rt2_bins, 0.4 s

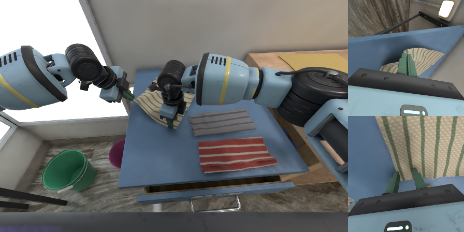R 522 5 134, 0 0 -100, 93 -37 0, 35. L 597 171 194, 33 -29 -90, 92 -11 37, 1. Base. Head 0 52. Camera 207 0 571, 62 0 -79, 0 -100 0

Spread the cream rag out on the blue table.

0 129 128 126 128 128 126 197 128 128 128 128 128 128 255 128 128 128 128 128
